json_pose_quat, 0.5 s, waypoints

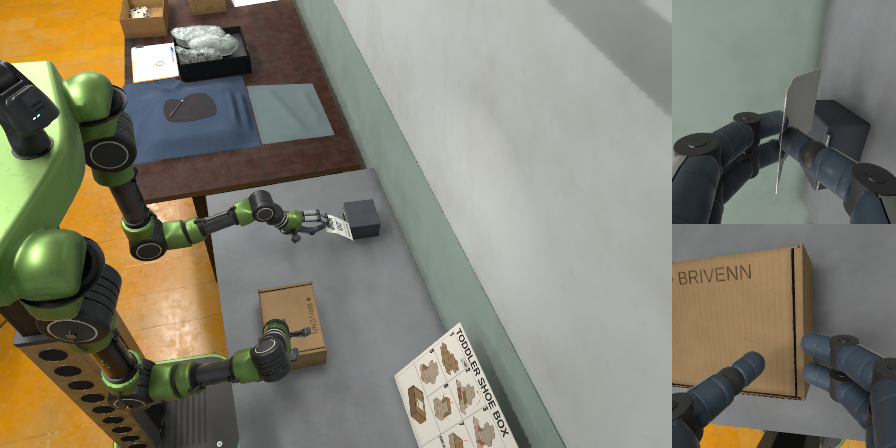R 445 -128 172, 24 26 -93, 9 -96 -25, 25, tips 0 -22 145, 12 20 146, -12 20 146. L 611 280 165, 97 2 -26, -26 0 -97, 0, tips 0 5 143, 12 -6 146, -12 -6 146. Base. Camera 430 -758 1444, 13 62 -77, 98 -17 3
{"right": {"position": [0.445, -0.128, 0.172], "rotation": [0.131, -0.983, -0.029, -0.125], "gripper": 0.025, "thumb": [0.000, -0.022, 0.145], "index": [0.012, 0.020, 0.146], "middle": [-0.012, 0.020, 0.146]}, "left": {"position": [0.611, 0.280, 0.165], "rotation": [0.437, -0.567, 0.555, -0.424], "gripper": 0.000, "thumb": [0.000, 0.005, 0.143], "index": [0.012, -0.006, 0.146], "middle": [-0.012, -0.006, 0.146]}, "base": [0.000, 0.000, 0.000]}

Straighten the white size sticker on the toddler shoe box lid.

{"left": {"position": [0.538, 0.163, 0.168], "rotation": [0.438, -0.566, 0.553, -0.427], "thumb": [0.000, -0.019, 0.128], "index": [0.012, 0.016, 0.134], "middle": [-0.012, 0.016, 0.134]}}
